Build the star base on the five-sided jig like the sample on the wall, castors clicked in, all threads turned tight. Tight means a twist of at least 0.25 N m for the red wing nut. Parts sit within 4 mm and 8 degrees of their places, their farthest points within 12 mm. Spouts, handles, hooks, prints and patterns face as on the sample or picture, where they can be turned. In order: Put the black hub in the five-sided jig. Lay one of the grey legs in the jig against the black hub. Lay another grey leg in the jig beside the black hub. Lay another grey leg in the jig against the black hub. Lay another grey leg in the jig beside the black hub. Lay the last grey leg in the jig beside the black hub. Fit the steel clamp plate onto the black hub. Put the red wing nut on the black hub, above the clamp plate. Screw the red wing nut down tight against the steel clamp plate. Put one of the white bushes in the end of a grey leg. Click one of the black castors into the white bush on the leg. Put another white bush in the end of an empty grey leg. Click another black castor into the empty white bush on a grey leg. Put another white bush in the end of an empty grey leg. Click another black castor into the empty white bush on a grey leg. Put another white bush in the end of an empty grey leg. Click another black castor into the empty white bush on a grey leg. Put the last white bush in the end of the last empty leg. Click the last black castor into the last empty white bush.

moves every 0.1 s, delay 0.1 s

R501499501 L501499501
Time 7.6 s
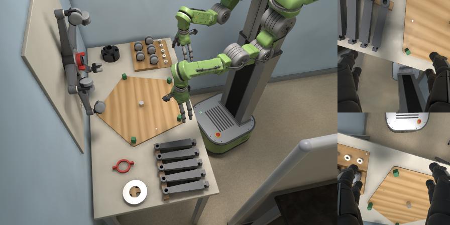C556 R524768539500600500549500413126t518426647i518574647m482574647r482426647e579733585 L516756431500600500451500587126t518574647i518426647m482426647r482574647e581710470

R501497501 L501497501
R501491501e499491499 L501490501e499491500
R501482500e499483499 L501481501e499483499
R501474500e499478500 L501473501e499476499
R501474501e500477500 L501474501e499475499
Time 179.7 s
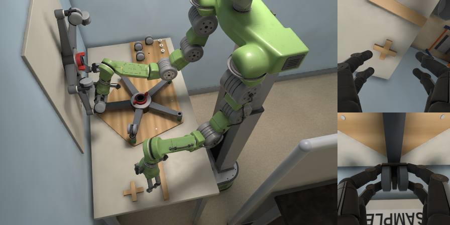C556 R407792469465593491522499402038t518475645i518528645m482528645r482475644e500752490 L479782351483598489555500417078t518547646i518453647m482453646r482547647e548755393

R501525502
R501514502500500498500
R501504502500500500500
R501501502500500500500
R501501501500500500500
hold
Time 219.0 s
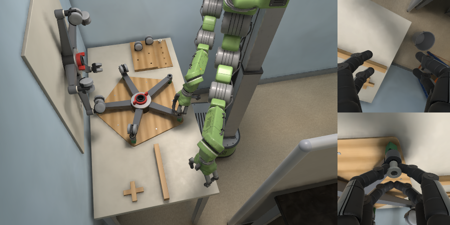C556 R516796453471595489520495402011t518487647i518514646m482506644r482494644e555739535 L540768353500600500556500417078t518547646i518453647m482453646r482547647e559722426

R501503501
R501504501
hold
hold
R500501501
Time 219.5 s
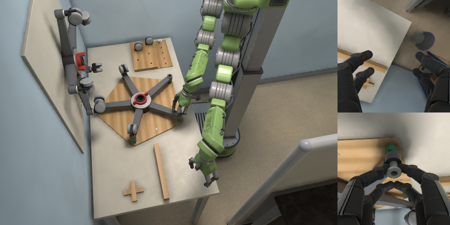C556 R516797453471595489520495402011t518487647i518514646m482506644r482494644e555739534 L540768353500600500556500417078t518547646i518453647m482453646r482547647e559722426

hold
hold
hold
R501501502t500505498i500494498m500498499r500502499
Rt500499500i500499500m500499500r500501500
Ri500501500m500501500r500499500
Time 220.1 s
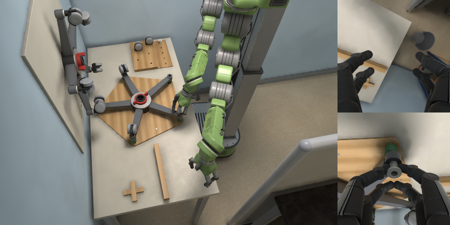C556 R515797453471595489520495402011t518488646i518514646m482506644r482493644e555739534 L540768353500600500556500417078t518547646i518453647m482453646r482547647e559722426

Rt500498500i500501500m500502500r500498500
Rt500497500i500502500m500502500r500498500
R501499501t500496500i500502500m500503500r500497500
R501490501t500489501i500508500m500511502r500489502
R499480503t501484501i500514500m500518502r500483502
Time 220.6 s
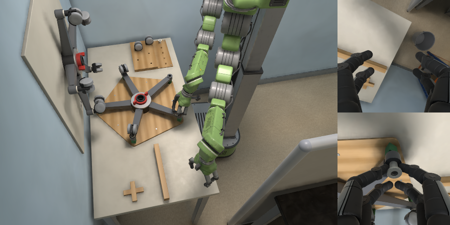C556 R516797453471595490520495402021t518482646i518519646m482511644r482488644e555739534 L540768353500600500556500417078t518547646i518453647m482453646r482547647e559722426

R491476513t501484500i500518500m500522502r500478502
R481478525t501486500i500517500m500520501r500480501
R473486537501500500500i500509500
R467493545t500496500m500507500
R466499549501500499500r500497500
